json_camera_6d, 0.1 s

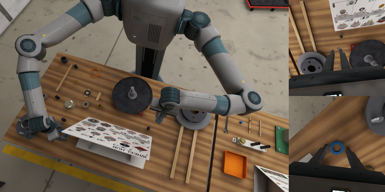R -494 224 988, -6 39 92, -48 -82 32, 71. L 83 107 878, -6 39 92, -96 -29 6, 20. Base. Camera 1044, 6 -39 -92
{"right": {"position": [-0.494, 0.224, 0.988], "rotation": [-0.877, 0.418, -0.236, -0.476, -0.821, 0.316], "gripper": 0.071}, "left": {"position": [0.083, 0.107, 0.878], "rotation": [-0.287, 0.874, -0.392, -0.956, -0.287, 0.060], "gripper": 0.020}, "base": [0.000, 0.000, 0.000]}

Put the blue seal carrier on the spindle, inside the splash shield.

{"right": {"position": [-0.495, 0.226, 0.993], "rotation": [-0.877, 0.417, -0.238, -0.476, -0.820, 0.317], "gripper": 0.071}, "left": {"position": [0.083, 0.106, 0.878], "rotation": [-0.287, 0.874, -0.392, -0.956, -0.287, 0.060], "gripper": 0.020}, "base": [0.000, 0.000, 0.000]}
